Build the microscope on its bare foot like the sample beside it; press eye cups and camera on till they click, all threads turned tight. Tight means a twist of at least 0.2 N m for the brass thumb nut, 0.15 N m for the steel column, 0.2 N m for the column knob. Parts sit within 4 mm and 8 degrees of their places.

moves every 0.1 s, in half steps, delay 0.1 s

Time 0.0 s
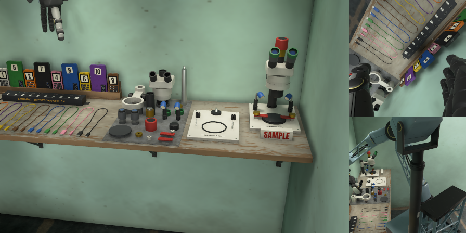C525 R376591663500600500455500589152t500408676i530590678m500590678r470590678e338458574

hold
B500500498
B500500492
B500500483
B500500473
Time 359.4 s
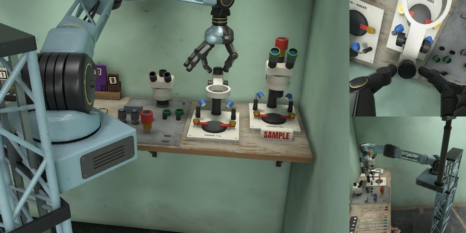C525 R545622632500600500404500471045t500465676i530624657m500533678r470624657e449533570

R500498500500408500500e506486496
R501498498500408500500
R503500499500408500500
R503500499500410500500
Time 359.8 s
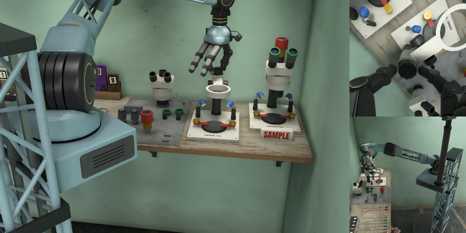C525 R545622632500600500441500419045t500465676i530624657m500533678r470625657e451530569

R500498500500408500500
R500498500500408500500
R500500500500408500500
R503500499500410500500
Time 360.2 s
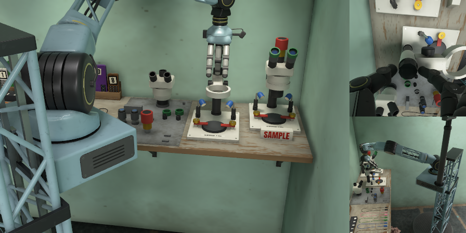C525 R545622632500600500494500400045t500465676i530624657m500533678r470625657e453527567

R501498498500410500500
R500498500500408500500
R500500500500408500500
R502500501500408500500
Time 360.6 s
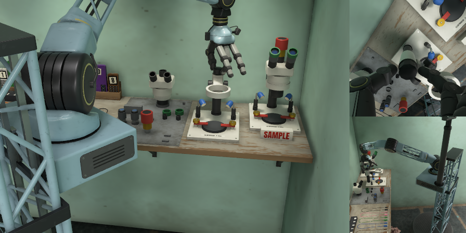C525 R545622632500600500555499416045t500465676i530624657m500533678r470625657e456522565

R501500498500408500500
R500498500500406500500
R500498500500412500500
R502500501500442500500
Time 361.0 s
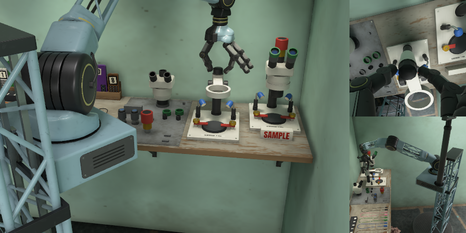C525 R545622632501600499594499467045t500465676i530624657m500533678r470625657e459518563

hold
hold
hold
hold
R501500498500502500500t500504500m500497500
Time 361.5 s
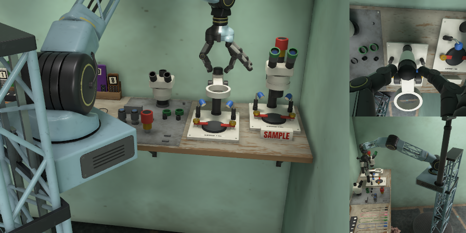C525 R546622632501600499599499483045t500465676i530624657m500533678r470625657e461517562

R499500497500504500500t500505500m500495500
R499500497500506500500t500505500
R500500500500514500500t500502500m500495500
R500500500500542500500t500499500m500495500
